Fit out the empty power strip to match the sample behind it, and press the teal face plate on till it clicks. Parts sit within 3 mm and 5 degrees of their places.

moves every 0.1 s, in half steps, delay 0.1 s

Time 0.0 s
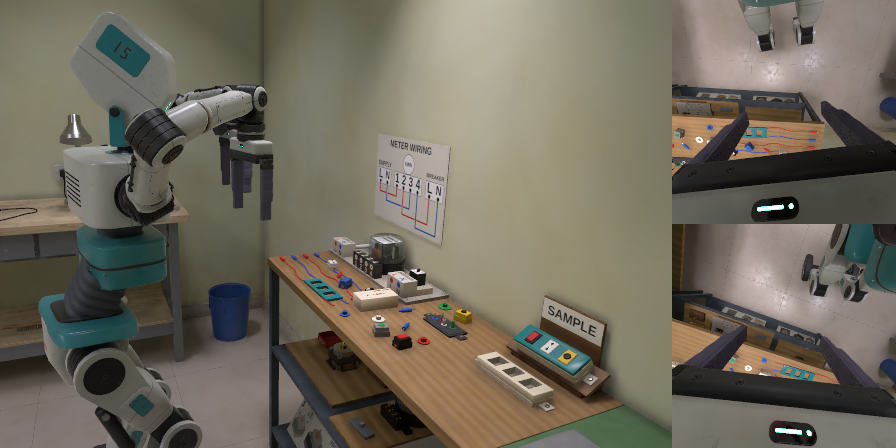C514 R450574549500600500440500580128e418523484 L426575629500600500440500580128e369520676

hold
B500500498
B502500493
B504500485
B505500477
B506500470
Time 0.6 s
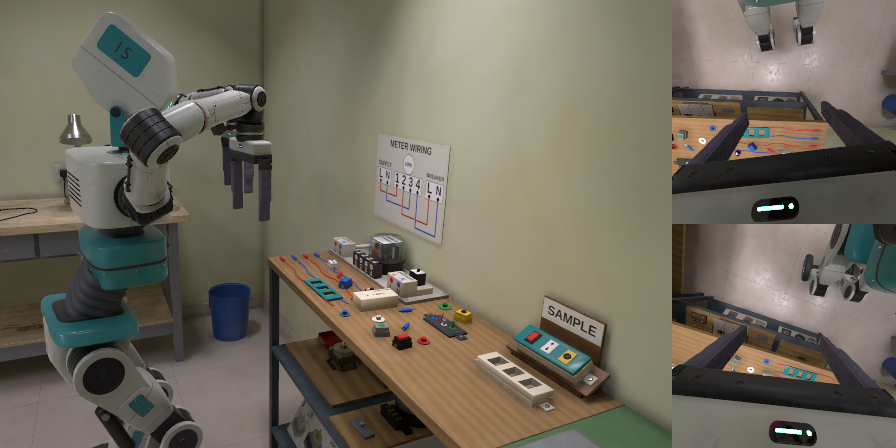C514 R450574546500600500443500582128e415523481 L429575627500600500444500583128e374520676

R498500498 L500500498 B508500463
B510499457
B511499451
B512499445
B514500439
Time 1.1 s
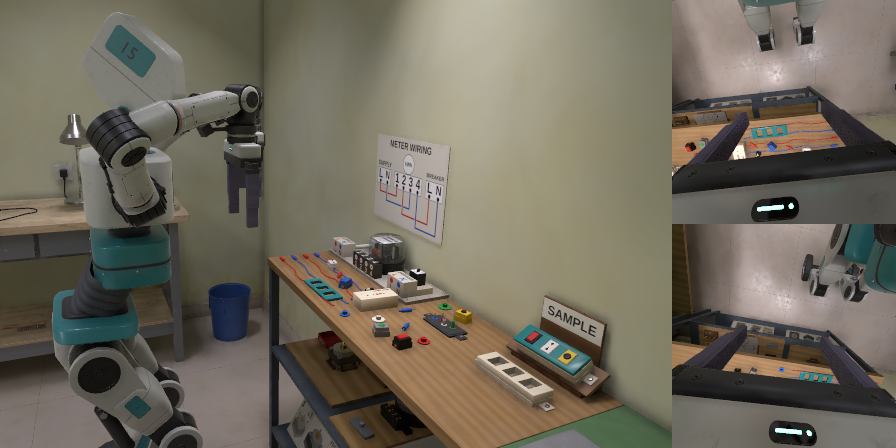C514 R446574531500600500458500591128e401524474 L440575614500600500459500591128e394520672

B515500434
B516499430
L500500498 B516498427
R498500498 B517499424
B518499421
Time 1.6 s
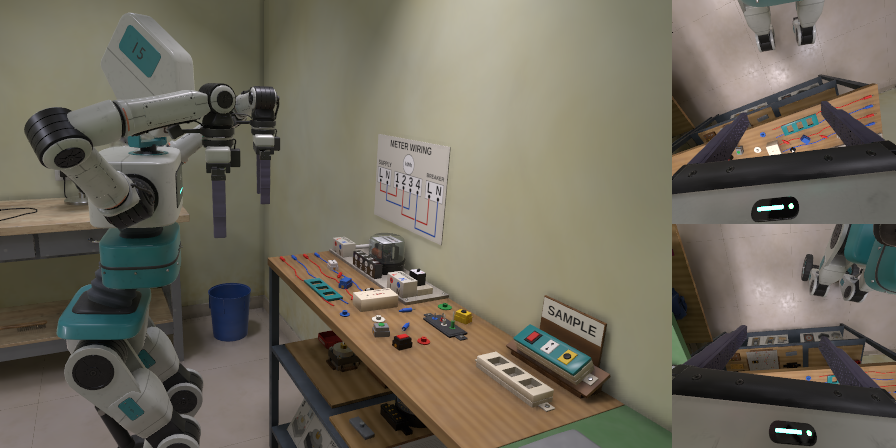C514 R436574510500600500485500599128e377524467 L453575592500600500485500599128e424520660

B518499419
B518498418
B518498417
B518499418
B518499419
